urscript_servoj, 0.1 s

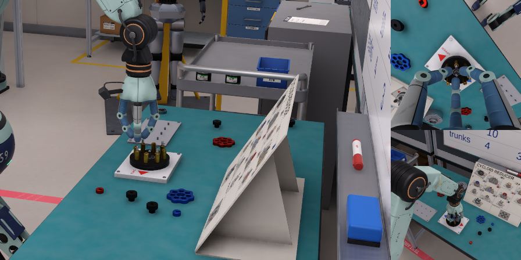R joints -2 20 113 -1 38 -107, 429 14 96, 1 0 -100, -33 94 -1, 16, tips 0 -16 146, 14 8 147, -14 8 147. Torso joints 262. Base. Camera 957 -1376 656, -25 90 -34, 96 28 5
servoj([-0.0331, 0.3530, 1.9738, -0.0145, 0.6584, -1.8634])
rq_move(226)
set_thumb([0.000, -0.016, 0.146])
set_index([0.014, 0.008, 0.147])
set_middle([-0.014, 0.008, 0.147])
set_torso([0.262])
set_base([0.000, 0.000, 0.0000])

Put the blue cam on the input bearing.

servoj([-0.0339, 0.3561, 1.9699, -0.0153, 0.6605, -1.8621])
rq_move(227)
set_base([0.001, 0.001, 0.0000])
